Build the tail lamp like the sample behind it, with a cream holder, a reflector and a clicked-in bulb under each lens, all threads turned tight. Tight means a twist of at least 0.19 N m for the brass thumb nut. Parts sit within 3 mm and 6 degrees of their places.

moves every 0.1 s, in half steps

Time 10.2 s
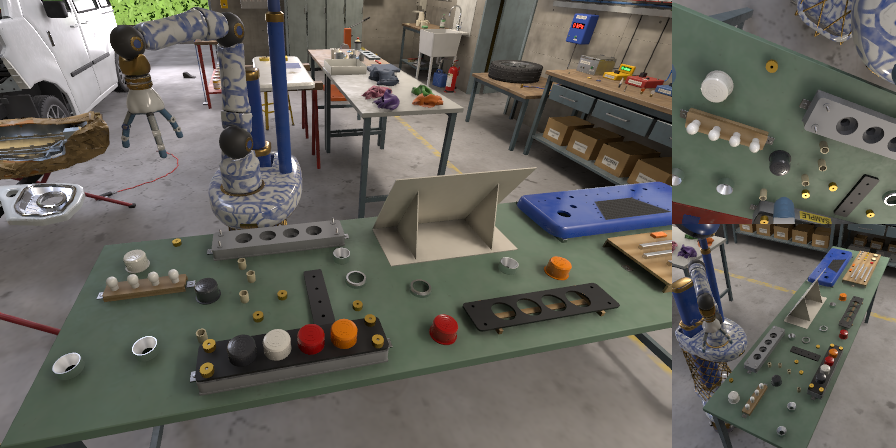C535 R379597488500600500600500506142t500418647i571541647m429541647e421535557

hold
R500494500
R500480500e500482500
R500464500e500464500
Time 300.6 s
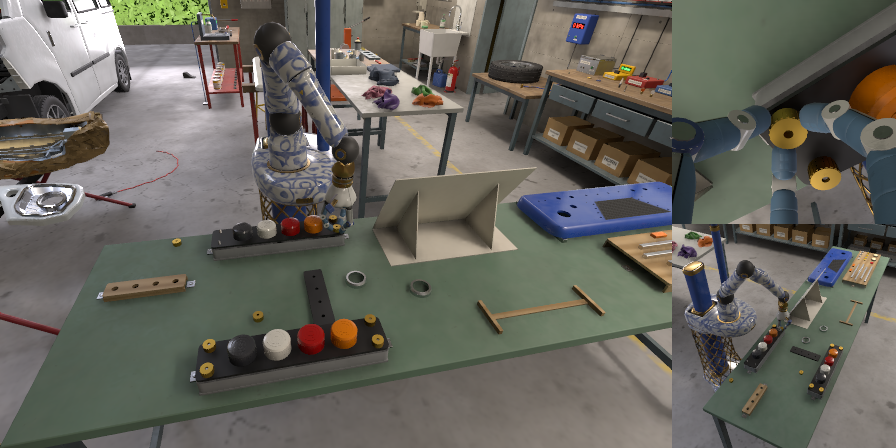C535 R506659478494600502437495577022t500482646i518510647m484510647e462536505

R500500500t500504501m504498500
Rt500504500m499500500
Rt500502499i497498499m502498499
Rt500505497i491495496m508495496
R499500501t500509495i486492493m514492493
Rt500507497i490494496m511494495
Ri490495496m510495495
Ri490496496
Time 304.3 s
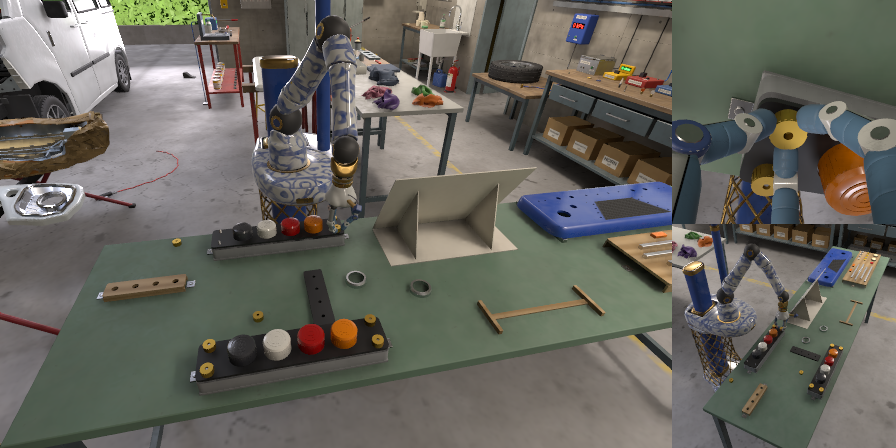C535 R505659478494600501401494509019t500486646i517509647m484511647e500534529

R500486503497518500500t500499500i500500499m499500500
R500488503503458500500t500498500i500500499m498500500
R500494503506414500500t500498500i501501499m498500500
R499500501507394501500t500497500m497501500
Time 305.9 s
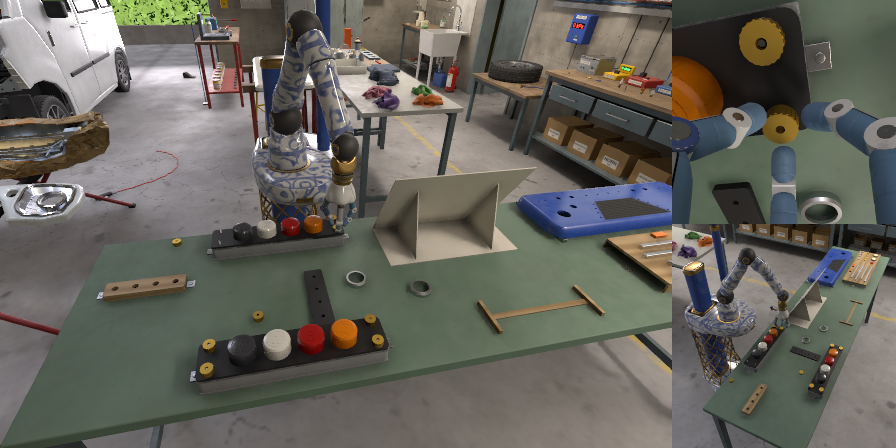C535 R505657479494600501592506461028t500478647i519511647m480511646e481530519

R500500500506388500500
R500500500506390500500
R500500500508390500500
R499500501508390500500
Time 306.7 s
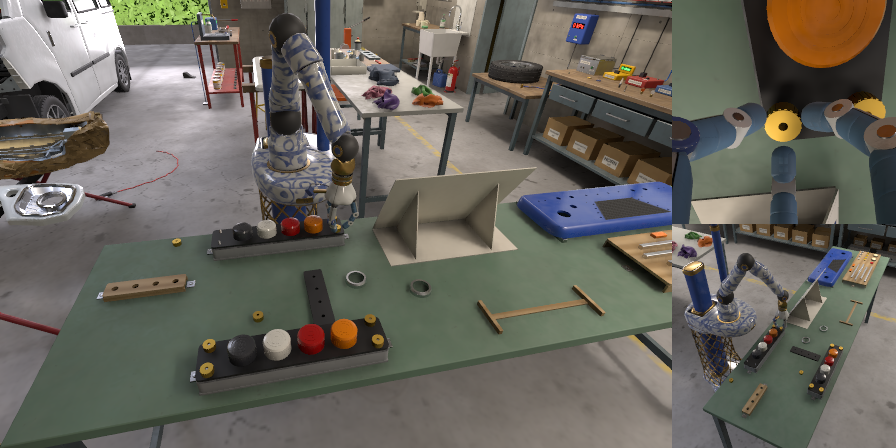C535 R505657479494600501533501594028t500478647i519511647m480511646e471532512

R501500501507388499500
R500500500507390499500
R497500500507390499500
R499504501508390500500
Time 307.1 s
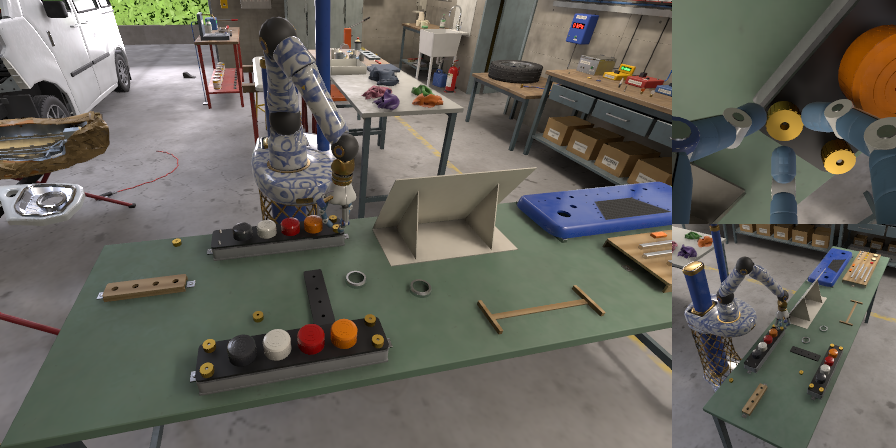C535 R505657479494600501454496589028t500478647i519511647m480511646e465533509

R500508500506396500500t500503500i497499500m502499500
R500508500504434499500t500505500i495498500m504498500
R500504500501476499500t500505500i495497500m504498500
R500502500500496500500t500505500i500500499m504498500
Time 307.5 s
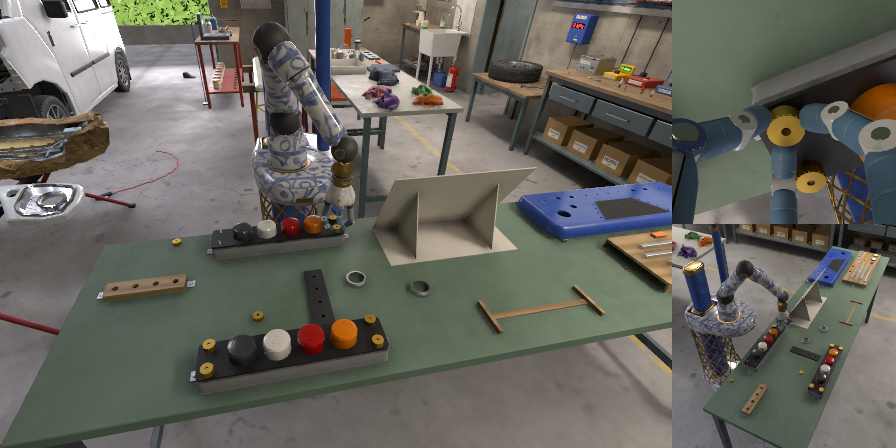C535 R505659479494600501423495564022t500482647i517510647m484509647e461536505

Rt500499500i501500499m504498500
Rm504498500
Rt500502499i498499499m501500499
Rt500507498i493496497m505497497
Rt500511496i489494495m509495495
Rt500509496
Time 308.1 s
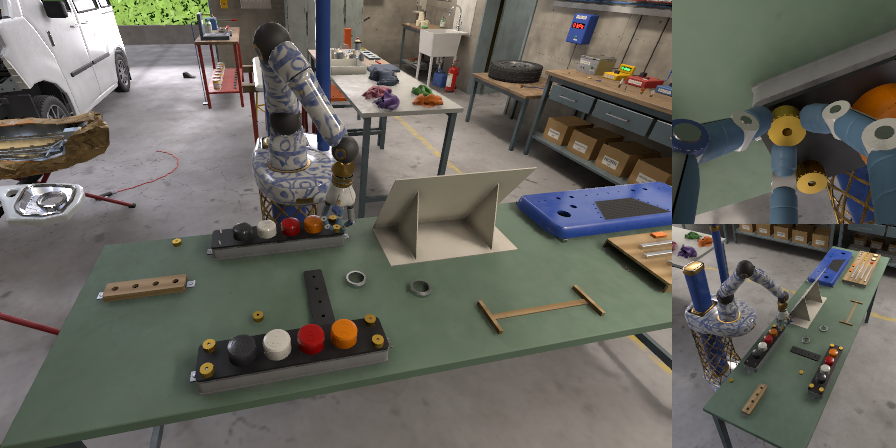C535 R505659479494600501423495563019t500483647i518510646m486508646e462536505

Rm509495495
Ri489494495m509495495
Rm510495495
Rt500509496
R500500500500508500500i488493495
R500500500497550500500m510494495
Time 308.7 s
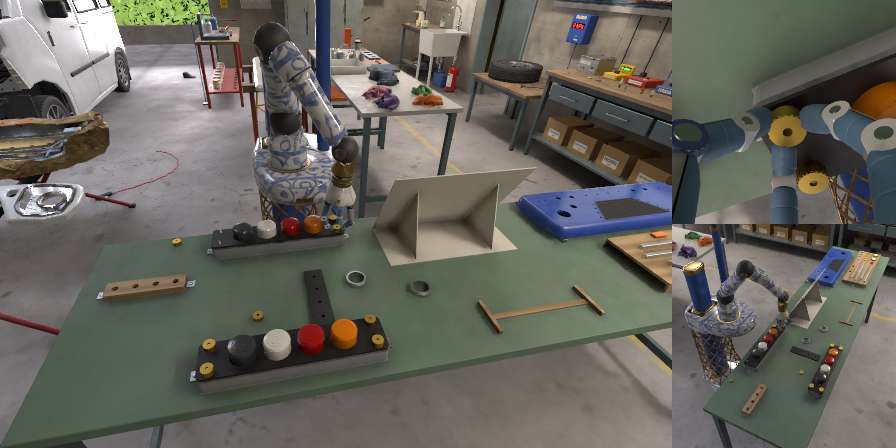C535 R506659479494600502427495568018t500484646i517510646m487508646e462536505

R500498500494594500500i488493494
R499498501493614501500t500510496i487493494m512494494
R499498501493618501500t500511495i486493493
R499498501493620501500
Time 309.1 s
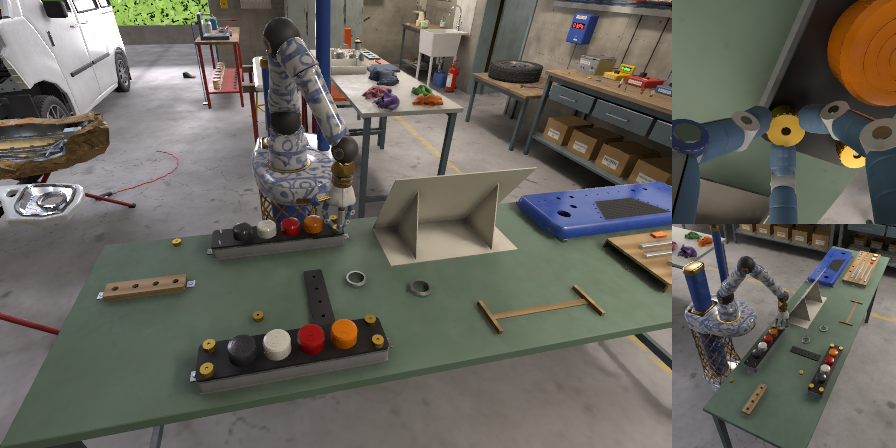C535 R505659478494600501501499600018t500483647i517509646m487507646e468534509

R500498503493620501500t500512494m512495494
R500498503493620501500
R500498503493620501500
R501498504493620501500
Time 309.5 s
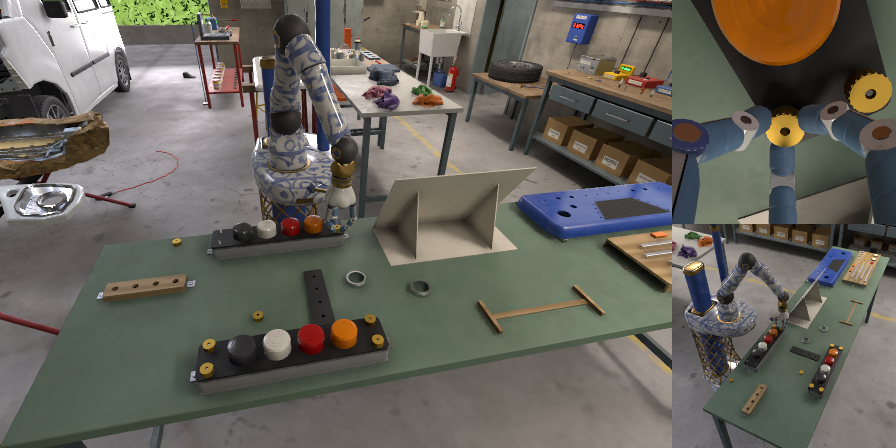C535 R505659478494600501578504563018t500482647i516509646m487506646e474532513

R500498506493620501500
R501498504493620501500
R501498504493620501500t500513494i488494494m514497494
R503498506493618501500
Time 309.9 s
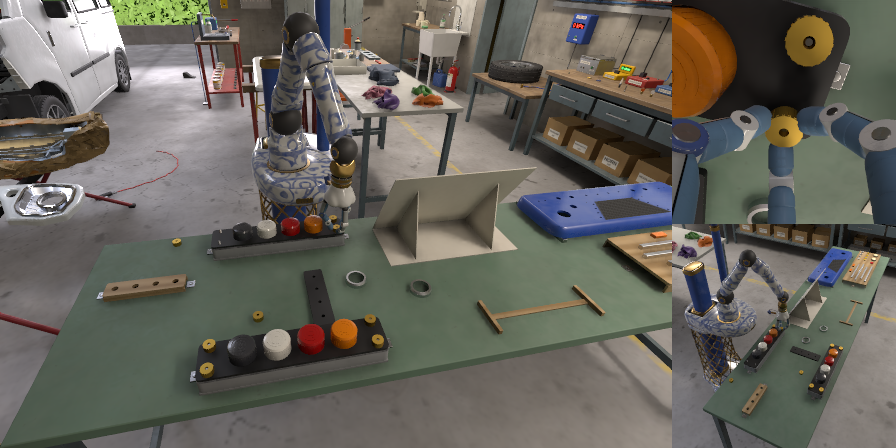C535 R505659478494600501598506480018t500482647i515510645m485506646e479531516

R503498506493618501500
R504498504493620501500i490493495e534498523
R504498504493620501500
R506498503492620500500
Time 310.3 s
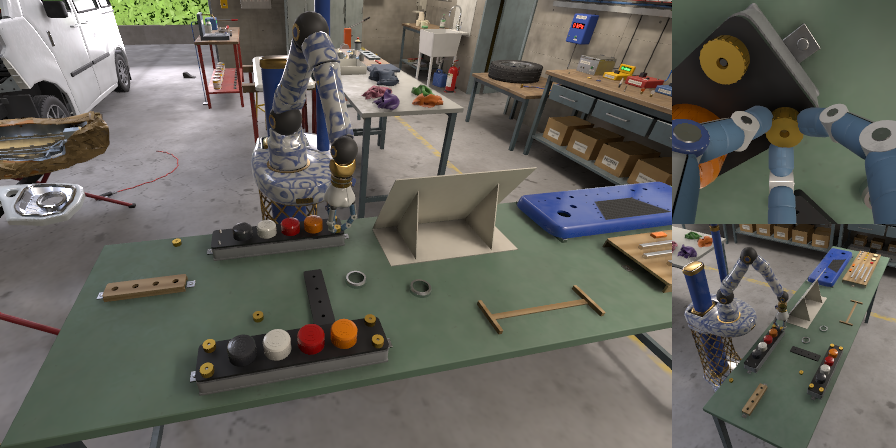C535 R505659478494600501547504412018t500483647i515510645m485506647e486531520

R506498503492618500500
R506498503493618501500t499513494i491492495m516497492
R507498501494618500500
R507498501492618500500
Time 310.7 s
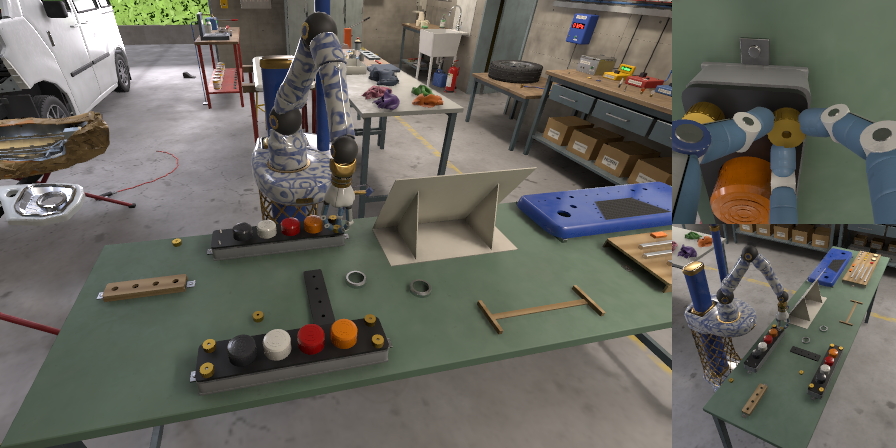C535 R505659479494600502463499407018t500484646i515511646m485508647e491531524

R506498500492620500500
R506498500492620500500t499511495i490490495m516495492
R504498499493618501500
R504496499493618501500t499510495i488489493m516494491
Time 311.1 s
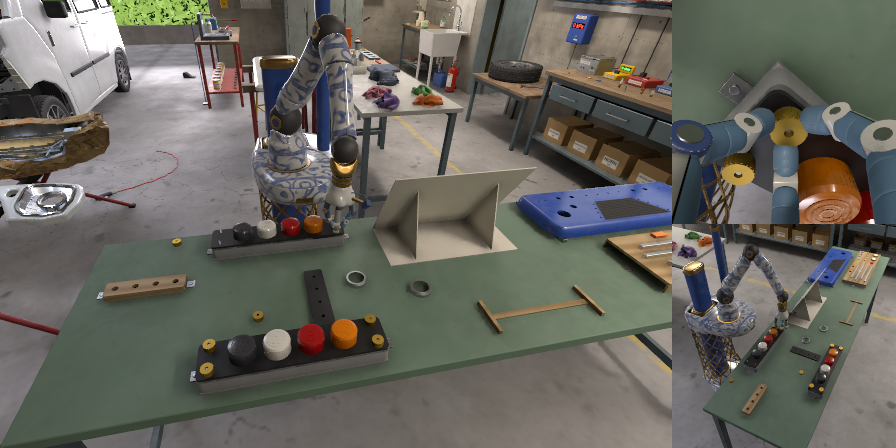C535 R505659479494600502405494469018t500485646i517511647m487510647e498533527

R503496497493612501500t499507496i490492495m512495494
R503490497494572500500t500502499i496498498m504498498
R501486499497518500500t500499500i500501500m499500500
R500488500503458500500t500499500m498500500
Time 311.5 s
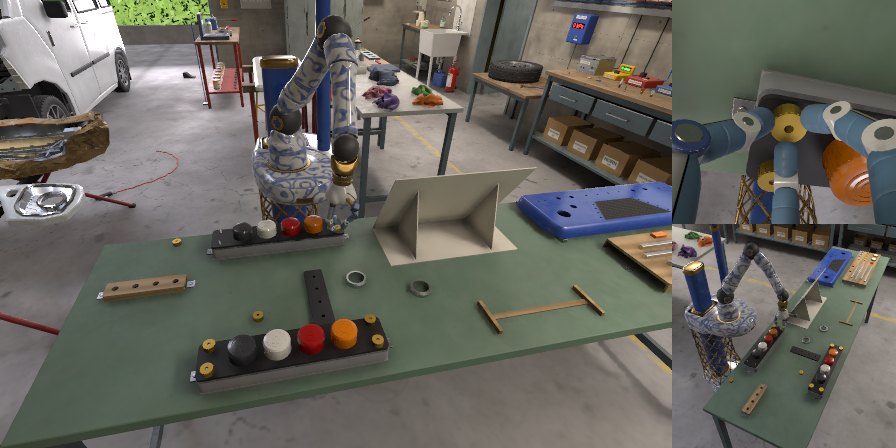C535 R505658479494600501400494506020t500484646i517511647m486510647e501533531

R500494500506414500500t500498500i501501500m498500500
R499500499507392499500t500495500i503502500m496502500
R500500500507388499500t500495500i503501500m496502500
R500500500507390499500t500496500i501500500
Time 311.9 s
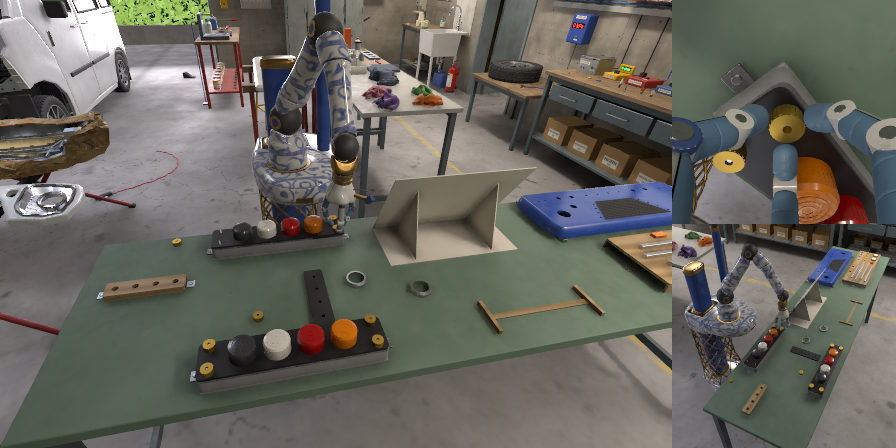C535 R506657479494600501425496434028t500479646i520513647m482512647e495531528

R500500500506390500500i500499500m498500500
R500500500506390500500
R499500501508390500500
R499500499508390500500i500499500
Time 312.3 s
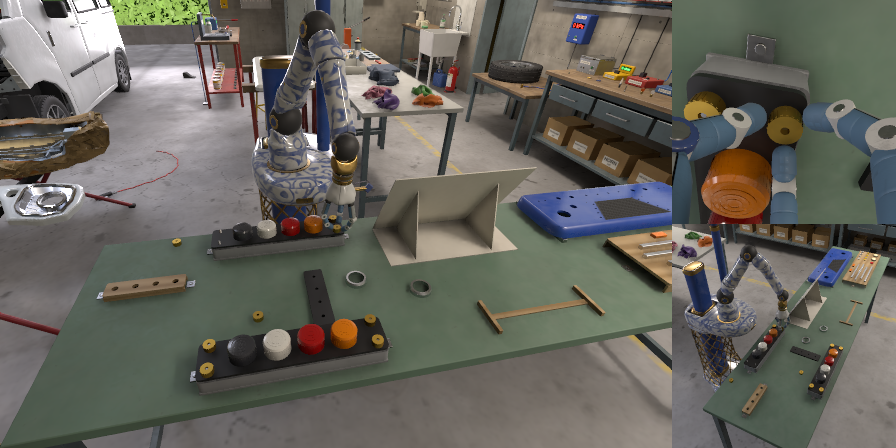C535 R505658479494600501496501400029t500478646i520512647m481511647e490530524

R499500499507388499500
R500500500507388499500
R500500500507390499500
R500498500507390499500e483498489
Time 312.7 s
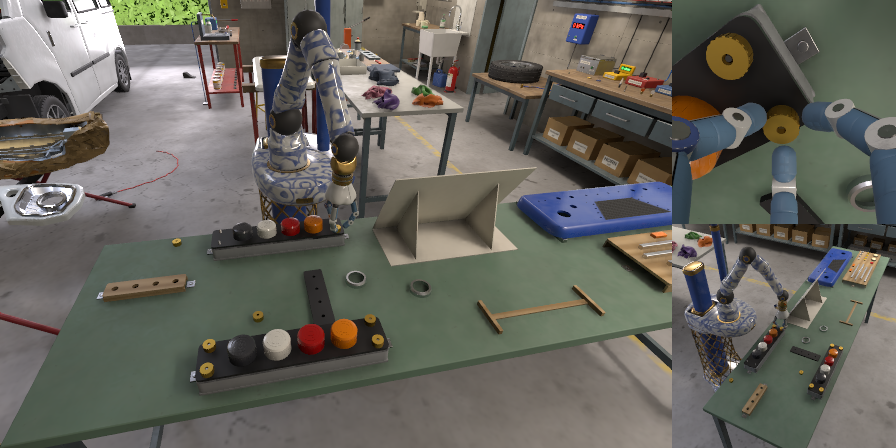C535 R505658479494600501570505429028t500478646i520511647m481511647e484530521

R500498500506390500500
R501500501506388500500
R500502500508390500500
R497500500508390500500
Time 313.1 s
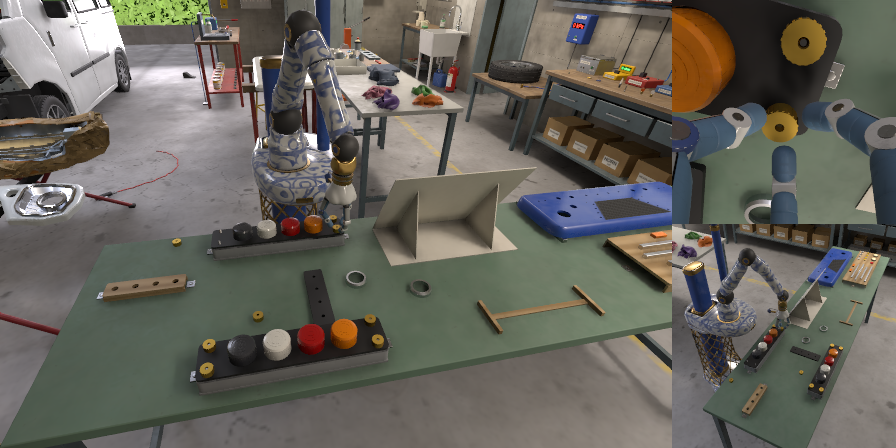C535 R506658479494600501600506502028t500478646i520511647m481511647e480530518

R500500500507388499500
R499500501506388500500
R500500500506390500500
R500500500507390499500
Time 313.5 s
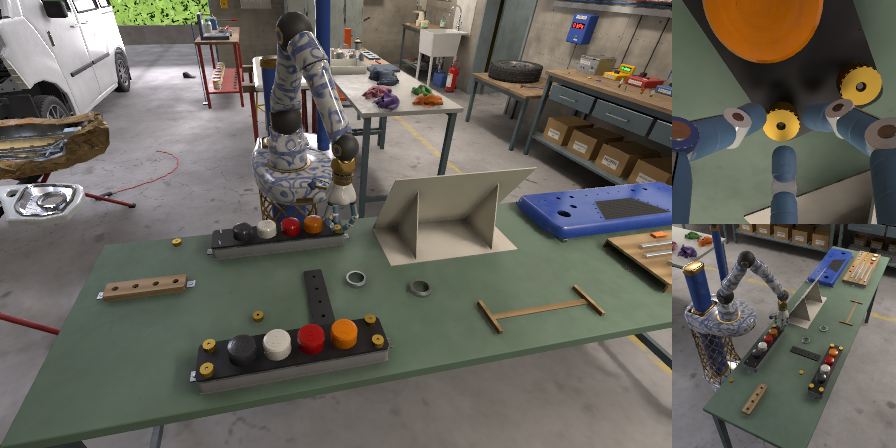C535 R506657479494600501566503575028t500478646i520511647m481511647e475531515

R500500500507390499500
R500500500507390499500
R499500501507390501500
R500500500506390500500
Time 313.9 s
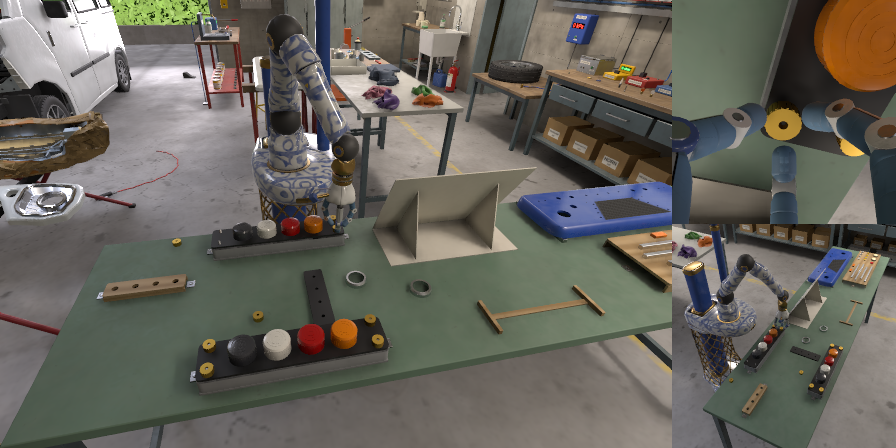C535 R505657479494600501491498600028t500478646i520511647m481511647e469532511

R500500500507388499500
R499504501508388500500
R499508499507398499500t500502500i497499500m503498500
R500508500504436499500t500504500i496498500m505497500e475516480
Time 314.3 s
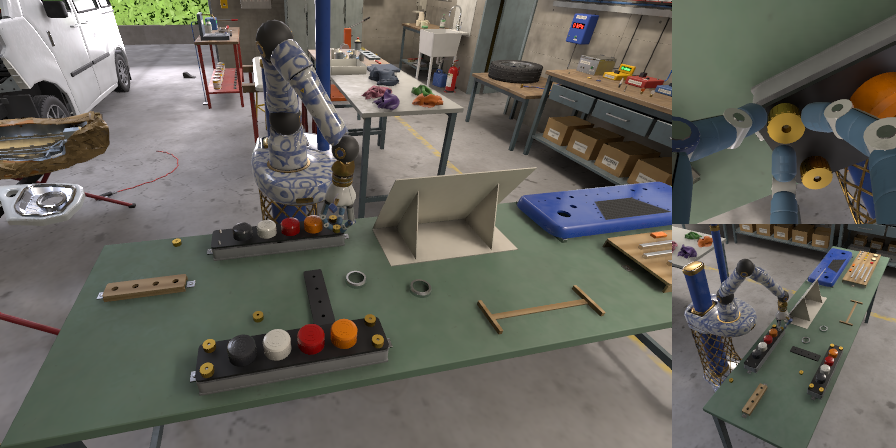C535 R505658479494600502425494566026t500479646i519511647m482510647e463535506

R500504500501476499500t500504500i495498500e483512486
R500502500500496500500t500504501i499500500m505497500
Rt500504500m505497499
Rt500501500i497498499m502499499
